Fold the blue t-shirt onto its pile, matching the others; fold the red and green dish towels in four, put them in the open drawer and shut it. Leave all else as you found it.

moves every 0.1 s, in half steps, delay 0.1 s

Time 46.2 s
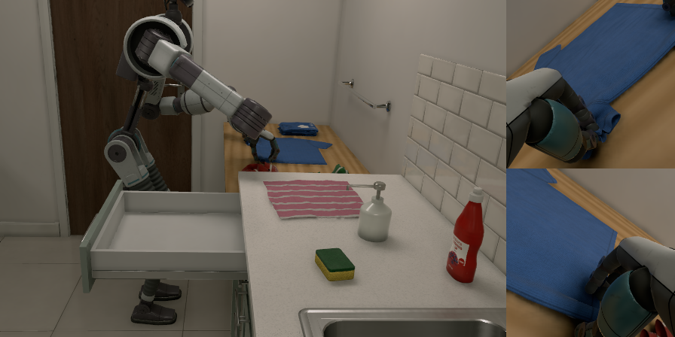C520 R519672777505600501600495507045t521525653i530591654m506591654e503601661 L497674850500600500401500515000t522441650i528426656m506442649e366644885

hold
R504508501t501502500i500499500m500498500
R504508501498500498500t501503500m500499500
R506508499t501507499i500497500m500498500
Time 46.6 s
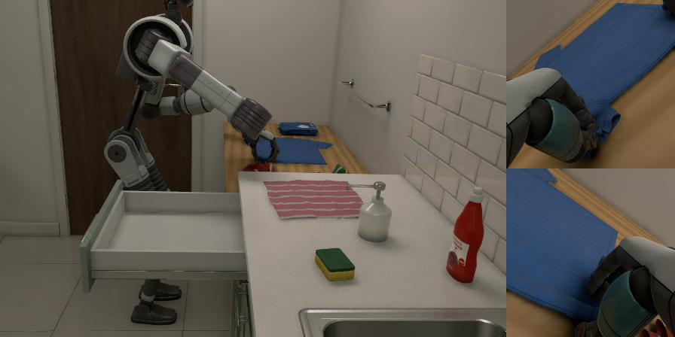C520 R519672778504600501600496507045t521525653i530590654m506590654e503601661 L497674850500600500401500515000t522441650i528426656m506442649e366644885

R508508499t501510499i500496500
R508508499t502513498i500495499m500497499
R508508499t501513498i500495499m500497499
R508508499t501510498i500495499m500497499
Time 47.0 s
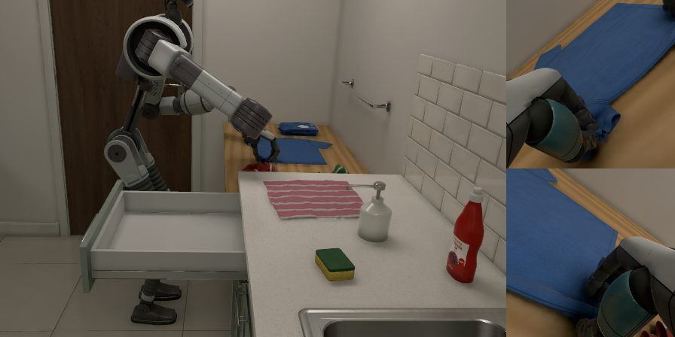C520 R519673778504600501600496507033t521533652i530586654m506587654e503601662 L497674850500600500401500515000t522441650i528426656m506442649e366644885

R508506499t501507499m500497500
Ri500497500
R506504499t500504500i500497500m500498500
R508504499t500504500i500497500m500498500
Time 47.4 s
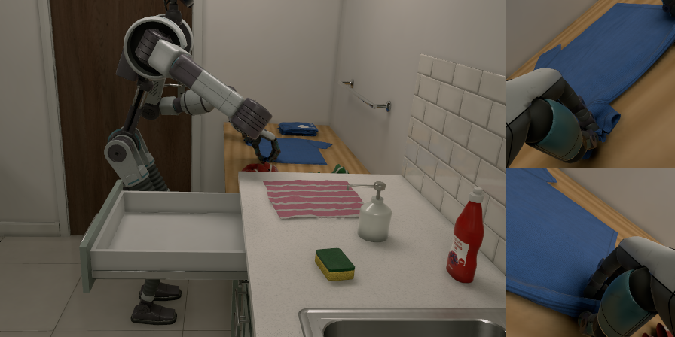C520 R521673778505600501600495507022t522540651i530581653m506584653e503601662 L497674850500600500401500515000t522441650i528426656m506442649e366644885

R508504499t500504500i500497500m500497500
R508504501t500504499i500497499m500497500
Rt500504499i500497499m500497500
R506504499t500504499i500497500
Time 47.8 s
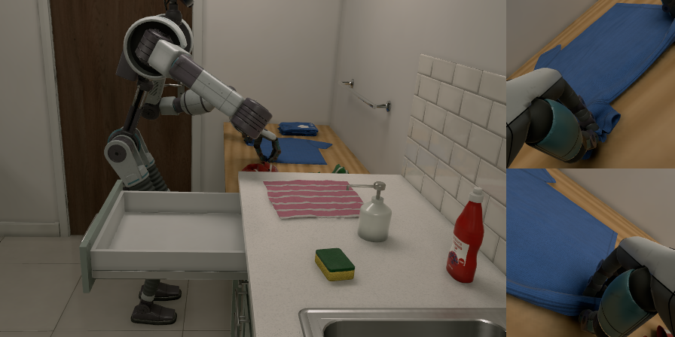C520 R522673778505600500600495507015t522544651i530577653m506580653e503601662 L497674850500600500401500515000t522441650i528426656m506442649e366644885

R506504499m500499500
R506504499m500499500
R506504501t500502500i500499500m500499500
R506504501t500503500m500499500
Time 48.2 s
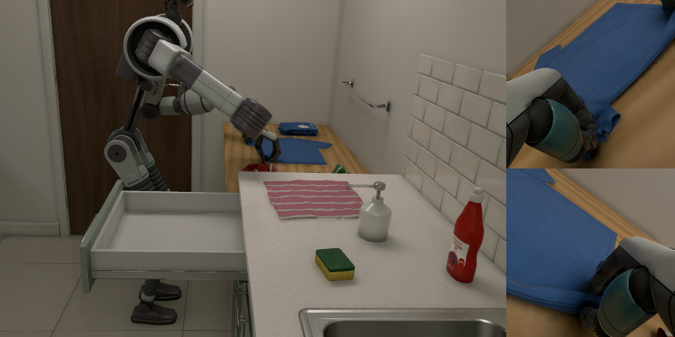C520 R523673778505600501600494507009t522546650i530574653m506578653e503601662 L497674850500600500401500515000t522441650i528426656m506442649e366644885

R506504501m500499501
Ri500499500m500499501
Rt500502500m500499501
Rt500502500i500498500m500499500
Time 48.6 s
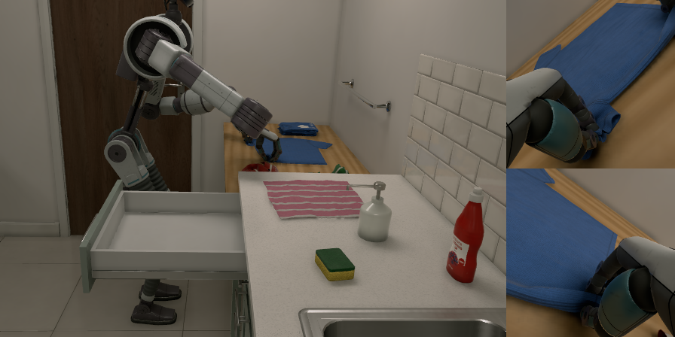C520 R524673778506600501600494507005t523549650i530572652m506575653e504601662 L497674850500600500401500515000t522441650i528426656m506442649e366644885

Rt500502500m500499500
Rt500503499m500498500
Ri500498500
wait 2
Rm500499500
Ri500498499
hold
Rt500503499
Rt500503500i500498500
hold
R500502498 L500502500
R502496498500500502500t500503499i500497499m500498500 L504490501
R502488500t500504499 L506478501500498500500
